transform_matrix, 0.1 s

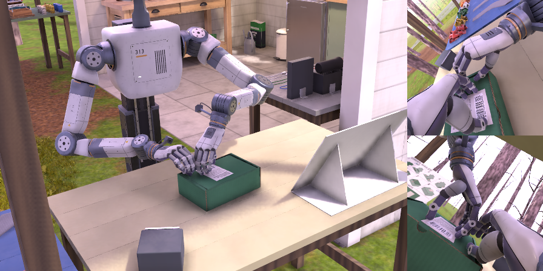R 561 -47 100, 73 32 -61, 56 24 79, 18, tips 16 32 123, 21 64 125, 4 66 125, -12 67 122, -28 69 109. L 544 22 95, 0 2 -100, -45 89 2, 61, tips 15 -11 124, 21 -82 125, 2 -94 127, -12 -83 122, -27 -85 109. Base. Camera 1935 -629 880, -83 39 -40, 44 90 -5
right matrix: -0.395 0.564 0.725 0.561 0.919 0.235 0.317 -0.047 0.008 0.791 -0.611 0.100; gripper: 0.018; thumb: 0.016 0.032 0.123; index: 0.021 0.064 0.125; middle: 0.004 0.066 0.125; ring: -0.012 0.067 0.122; little: -0.028 0.069 0.109
left matrix: -0.894 -0.448 0.004 0.544 -0.448 0.894 0.025 0.022 -0.015 0.020 -1.000 0.095; gripper: 0.061; thumb: 0.015 -0.011 0.124; index: 0.021 -0.082 0.125; middle: 0.002 -0.094 0.127; ring: -0.012 -0.083 0.122; little: -0.027 -0.085 0.109
base: 0.000 0.000 0.000

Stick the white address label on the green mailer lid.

right matrix: -0.393 0.567 0.724 0.564 0.920 0.237 0.313 -0.047 0.006 0.789 -0.614 0.096; gripper: 0.033; thumb: 0.014 0.018 0.126; index: 0.021 0.065 0.125; ring: -0.012 0.066 0.122
left matrix: -0.898 -0.438 -0.027 0.538 -0.439 0.897 0.048 0.023 0.003 0.055 -0.998 0.086; gripper: 0.055; thumb: 0.015 -0.012 0.124; middle: 0.007 -0.080 0.126
